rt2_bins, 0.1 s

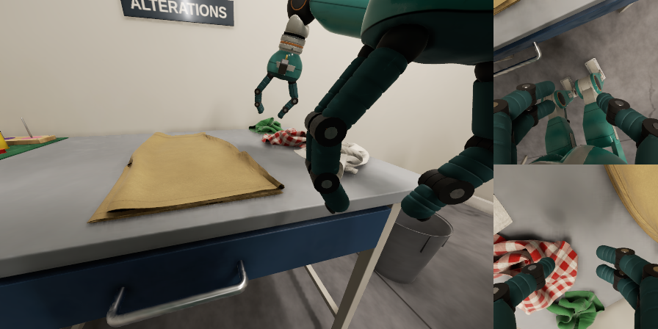R 637 -278 876, 27 13 -95, 47 85 25, 44, tips 0 -31 146, 12 30 146, -12 30 147. L 244 -161 850, 6 9 -99, -50 -86 -11, 44, tips 0 31 146, 12 -30 146, -12 -30 147. Base. Head -20 23. Camera 178 -31 918, 87 -32 -39, -34 -94 0

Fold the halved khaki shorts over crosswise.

0 128 128 128 128 128 128 166 128 128 128 128 128 128 128 128 128 128 128 128 128 128 128 165 128 128 128 128 128 128 128 128 128 124 137 122 128 128
